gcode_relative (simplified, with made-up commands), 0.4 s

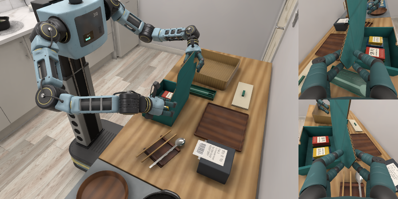R 617 -181 165, 40 76 -51, 91 -34 21, 21, tips 19 -18 131, 19 19 131, -19 18 131, -19 -18 131. L 628 146 165, 35 -78 -52, -94 -28 -21, 20, tips 19 18 131, 19 -18 131, -19 -18 131, -19 18 131. Base. Camera 810 -779 730, -33 69 -65, 90 43 0

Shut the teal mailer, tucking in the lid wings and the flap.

T1 G91 G1 X0.0 Y0.0 Z0.0 A0.0 B0.0 C0.0 S12.8
T1 M100 (thumb) 0.0 4.2 -0.1
T1 M100 (index) 0.0 -4.4 -0.1
T1 M100 (middle) 0.0 -5.7 0.5
T1 M100 (ring) 0.0 5.0 0.4
T2 G91 G1 X0.0 Y0.0 Z0.0 A0.0 B0.0 C0.0 S10.9
T2 M100 (thumb) 0.0 -3.9 0.0
T2 M100 (index) 0.0 5.7 0.6
T2 M100 (middle) 0.0 4.4 -0.1
T2 M100 (ring) 0.0 -4.4 -0.1
